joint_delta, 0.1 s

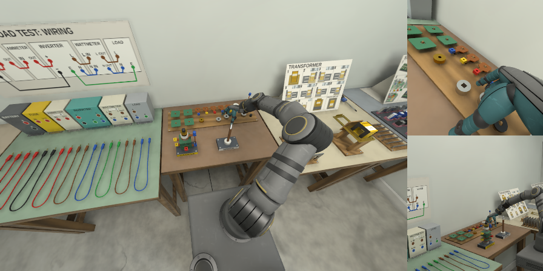R joints 58 46 45 87 14 43 -45, 550 -88 45, -12 38 -92, 96 29 0, 58, tips 13 -9 104, 13 87 105, 5 36 62. Torso joints 476. Base. Head -10 52. Camera 13 145 613, 61 -11 -79, -17 -99 0

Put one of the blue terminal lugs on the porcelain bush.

R375550417359484461638499t500499500i500500500m500500500 B500500500
